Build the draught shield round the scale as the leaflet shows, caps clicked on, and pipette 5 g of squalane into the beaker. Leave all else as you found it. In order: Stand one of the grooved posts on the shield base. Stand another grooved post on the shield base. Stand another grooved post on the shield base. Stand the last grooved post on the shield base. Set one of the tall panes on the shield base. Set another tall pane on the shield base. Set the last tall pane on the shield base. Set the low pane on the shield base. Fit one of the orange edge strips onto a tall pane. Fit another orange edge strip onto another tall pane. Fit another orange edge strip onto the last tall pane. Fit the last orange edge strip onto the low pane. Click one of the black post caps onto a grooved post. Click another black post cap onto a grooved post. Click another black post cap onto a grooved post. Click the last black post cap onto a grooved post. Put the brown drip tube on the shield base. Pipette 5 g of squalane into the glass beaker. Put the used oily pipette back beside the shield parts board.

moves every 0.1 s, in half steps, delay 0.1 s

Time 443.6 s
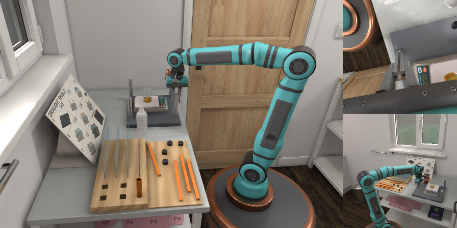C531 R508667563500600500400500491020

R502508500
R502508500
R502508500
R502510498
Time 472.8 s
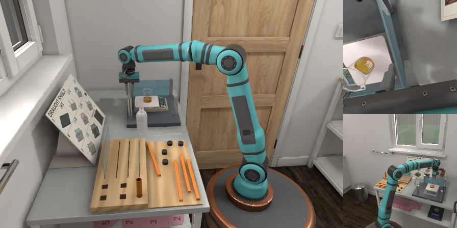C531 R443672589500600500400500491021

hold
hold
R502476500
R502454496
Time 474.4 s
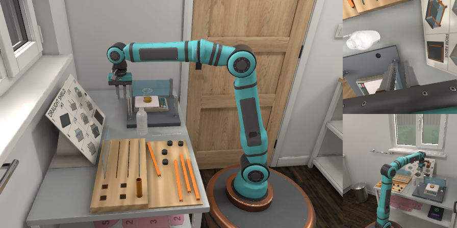C531 R439656541500600501400500491021

R495504423
R495504425
R495504425
R494504427
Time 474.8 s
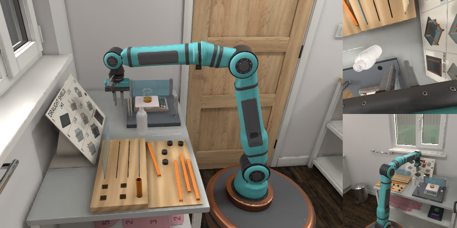C531 R437657527500600501400500491021

R494504427
R494504427
R495504425
R496504427
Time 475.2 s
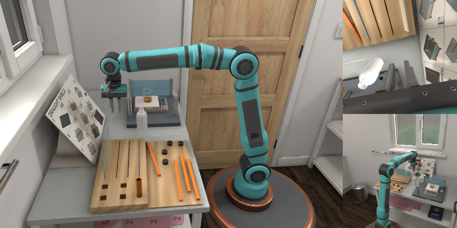C531 R436659513500600501400500491021

R497504425
R494504427
R494504427
R494504427
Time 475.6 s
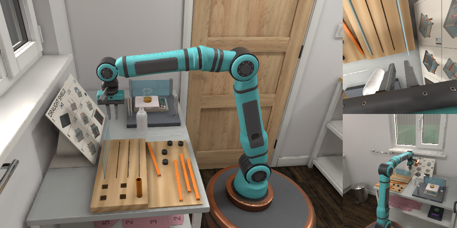C531 R434660499500600501400500491021

R494504427
R495504425
R496504427
R496504427
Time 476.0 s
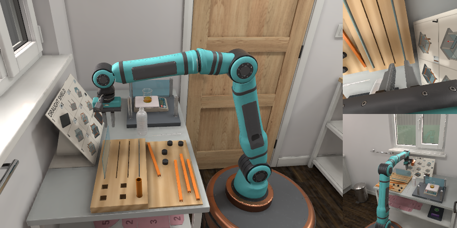C531 R433661485500600501400500491021

R496504427
R494504431
R497502446
R499500464
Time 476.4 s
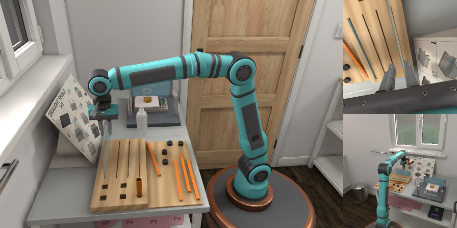C531 R432663471500600501400500491021

R502498482
hold
hold
hold
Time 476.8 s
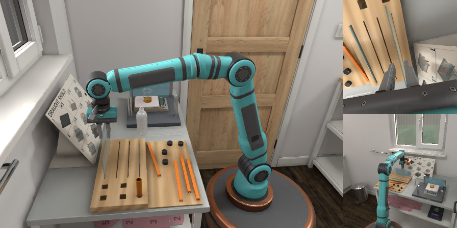C531 R431663468500600501400500491021

hold
hold
R504496502
R504496504
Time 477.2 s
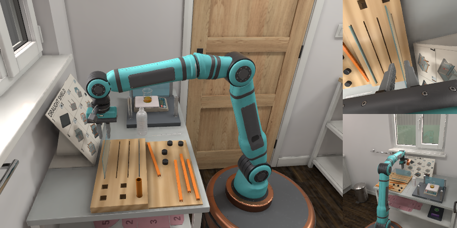C531 R431663468500600500400500491021

hold
hold
hold
R502514500
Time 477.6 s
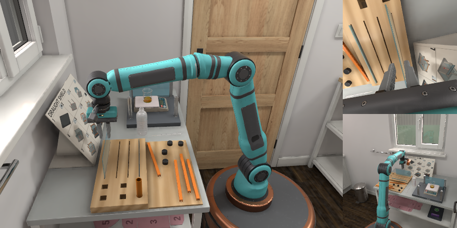C531 R432663469500600500400500491021

R502532500
R502550500
R502556500
R504550502
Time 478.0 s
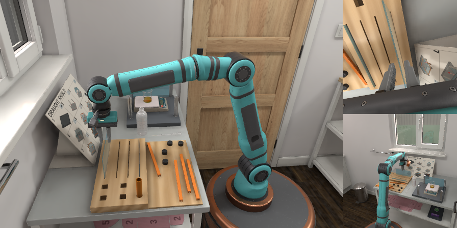C531 R432671469500600500400500491021

R502536502
R504518502
R502506500
hold
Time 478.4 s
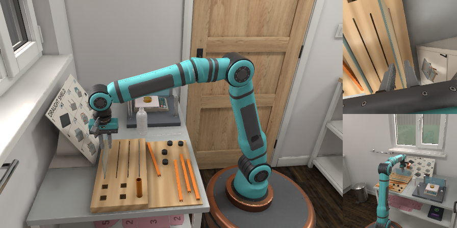C531 R432676469500600500400500491021

R502496500500500500480
hold
hold
hold
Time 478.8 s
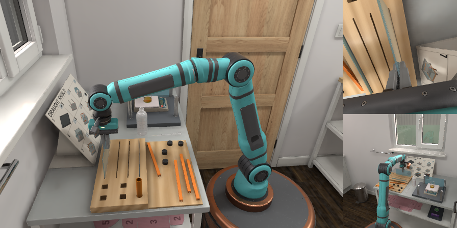C531 R432676469500600500400500491003

hold
hold
R504480502
R504458502
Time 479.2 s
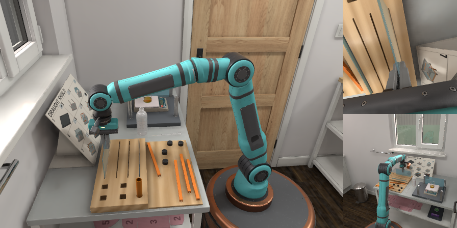C531 R431676469500600500400500491003

R509430513500494500500
R516412527500488500500
R529416551498474500500
R538430571498466500500
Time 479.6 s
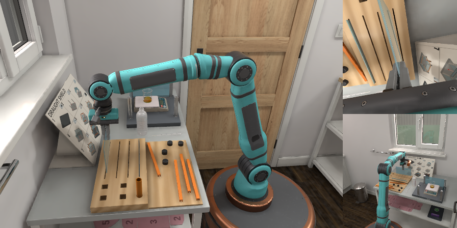C531 R434662473500600500401500484003

R543444584500460500500
R545446588500458500500
R545450586502456501500
R546450588500456500500
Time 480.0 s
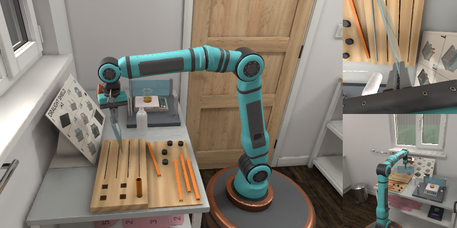C531 R441653487500600500408500461003

R545450589500458500500
R546448590500458500500
R546448587502458501500
R546450586502458501500
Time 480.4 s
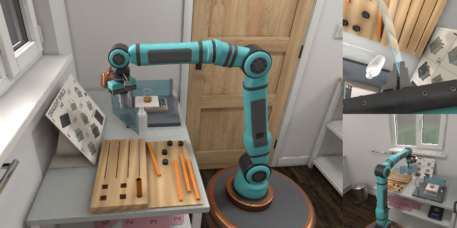C531 R449645503500600499422500437003

R546456587500458500500
R546462587500458500500
R546472588500458500500
R546478589500458500500
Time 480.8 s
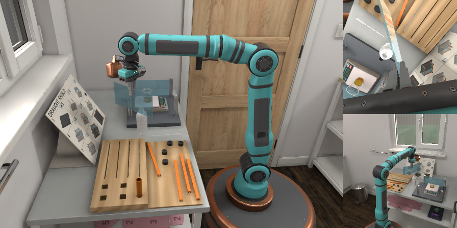C531 R457637519500600499442499419003

R544486588502458499500
R545490587502458499500
R546490586503456501500
R546492587501456502500
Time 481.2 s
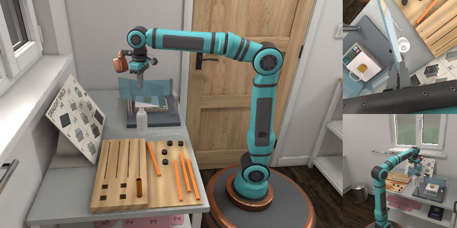C531 R465635535500600500466500406003

R547494588500458500500
R545496586500458500500
R542498582500460500500
R538502573502464500500
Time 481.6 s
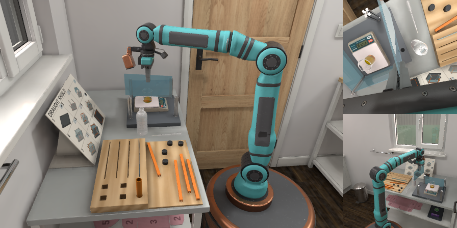C531 R474635553500600499496499400003

R528512553502474500500
R517520530502484500500
R509516513
R504506502500498500500
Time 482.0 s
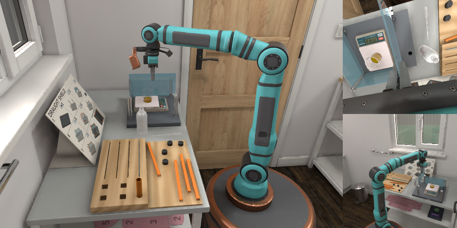C531 R477638561500600500509500400003

hold
hold
hold
hold
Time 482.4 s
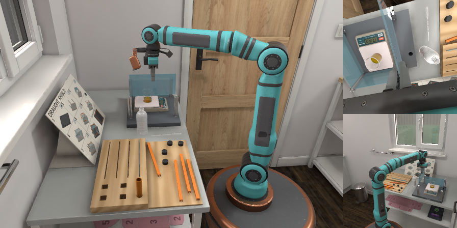C531 R477638561500600500509500400003

R502498496
hold
hold
hold
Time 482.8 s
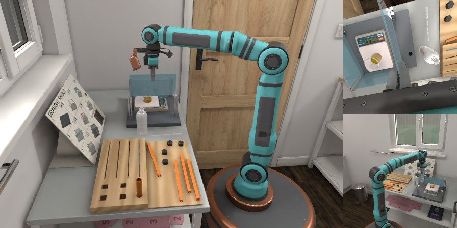C531 R477638560500600500509500400003

hold
R502500498
R502504498
R502508500
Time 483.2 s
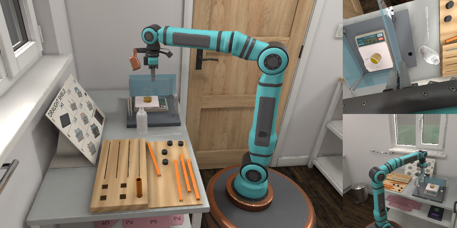C531 R477638560500600500509500400003

R502510500
R502510500
R502508498
R502508498
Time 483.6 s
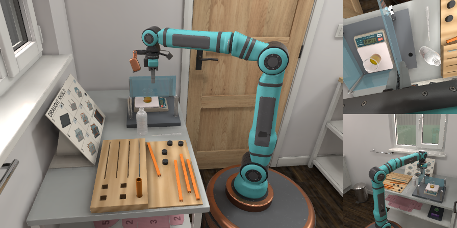C531 R477641560500600500509500400003

R502508500
R502510500
R502508500
R502504498
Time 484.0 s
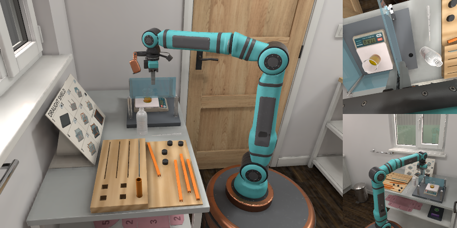C531 R477643560500600500509500400003

R502500498
hold
hold
R502516500
